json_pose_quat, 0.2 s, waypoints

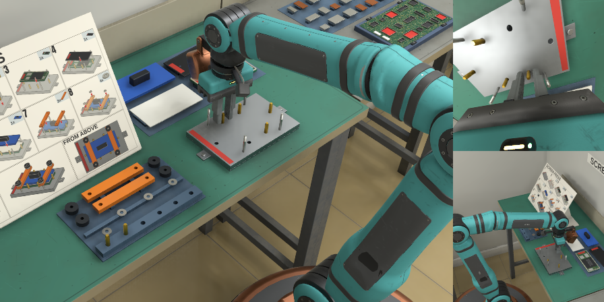R 442 42 32, 0 0 -100, 0 100 0, 20. Camera -451 742 984, 57 -46 -68, -58 -81 6
{"arm": {"position": [0.442, 0.042, 0.032], "rotation": [0.001, 0.000, 1.000, -0.001], "gripper": 0.020}}

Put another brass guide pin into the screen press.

{"arm": {"position": [0.441, 0.045, 0.065], "rotation": [0.002, 0.000, 1.000, -0.001]}}
